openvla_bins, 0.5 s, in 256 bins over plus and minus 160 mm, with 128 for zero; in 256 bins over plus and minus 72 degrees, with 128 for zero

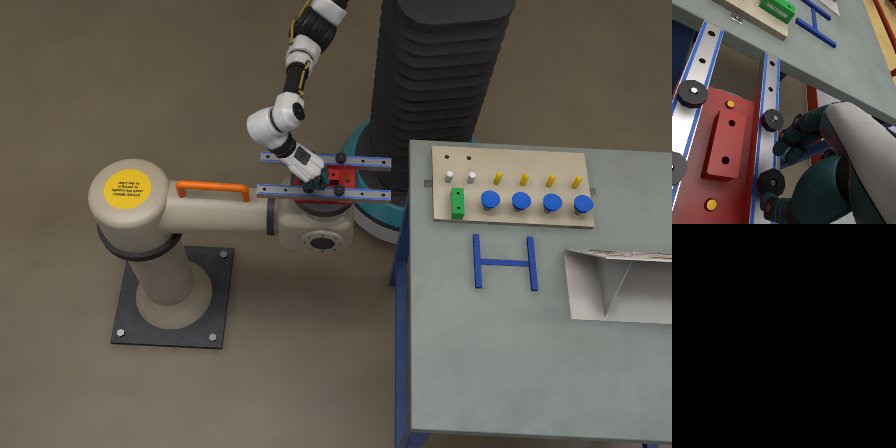R -67 -113 1859, -2 48 88, 92 35 -16, 37, tips 15 21 124, 24 72 125, 6 73 126, -9 40 66, -21 39 59. Base. Camera 2524, 2 -47 -88

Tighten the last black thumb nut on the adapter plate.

125 138 140 128 122 116 65 128 132 128 128 123 128 128 122 127 128 128 128 128 128 128 128 128 128
